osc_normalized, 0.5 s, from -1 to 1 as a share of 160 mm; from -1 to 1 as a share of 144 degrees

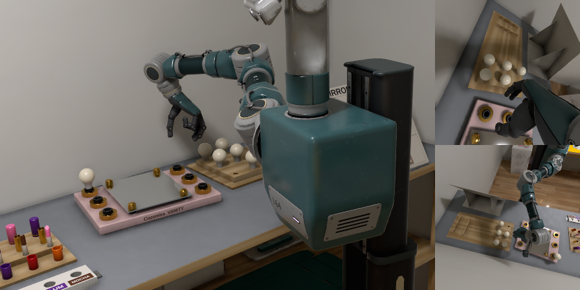R 72 -756 152, 25 -4 -97, -96 14 -25, 60, tips 15 9 125, 24 84 125, 6 84 125, -9 40 66, -21 39 60. Base. Camera 510 845 677, -31 -90 -32, -94 34 -7

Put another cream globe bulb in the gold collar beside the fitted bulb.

[-0.621, 0.001, -0.153, 0.003, 0.000, -0.145, -0.25, 0.000, 0.000, 0.000, 0.000, 0.000, 0.000, 0.000, 0.000, 0.000, 0.000, 0.000, 0.000, 0.000, 0.000, 0.000, 0.000, 0.000, 0.000]
